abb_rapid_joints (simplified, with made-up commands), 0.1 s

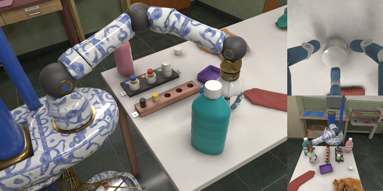R joints -12 71 -74 82 69 78 -112, 552 -239 32, 1 0 -100, 67 74 1, 54, tips 0 -35 147, 31 17 146, -30 18 147. Torso joints 586. Base. Camera 60 -683 669, 29 70 -65, 88 -47 -11
MoveAbsJ [-12.1,70.8,-73.8,81.8,68.9,77.6,-112.3], v10, fine, tool0;
g_MoveTo 54.4;
Set_thumb [0.0,-35.2,146.9];
Set_index [30.7,17.4,146.4];
Set_middle [-30.1,18.1,147.0];
Set_torso [585.9];
Set_base [0.0,0.0,0.0];

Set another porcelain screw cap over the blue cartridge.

MoveAbsJ [-12.1,70.9,-73.7,81.8,68.9,77.5,-112.3], v20, fine, tool0;
g_MoveTo 47.5;
Set_thumb [0.0,-29.1,146.9];
Set_index [25.7,15.4,147.4];
Set_middle [-25.1,15.1,147.0];
Set_base [-0.1,0.0,0.0];
